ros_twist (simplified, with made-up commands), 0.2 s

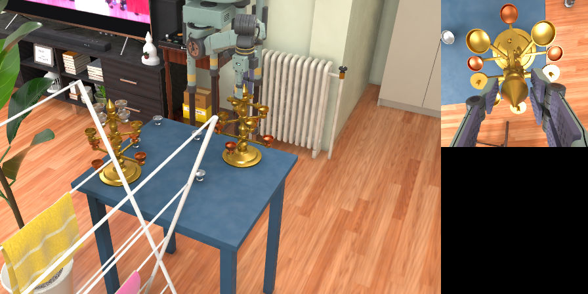R 658 422 289, 0 0 -100, -99 12 0, 41. Base. Camera 2013 1039 1044, -73 -39 -56, -47 88 0

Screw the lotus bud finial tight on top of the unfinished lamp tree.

twist: {linear: {x: 0.001, y: -0.002, z: -0.002}, angular: {x: 0.00, y: 0.01, z: 2.12}}
gripper: {position: 0.041}
cmd_vel: {linear: {x: 0.000, y: 0.000}, angular: {z: 0.00}}
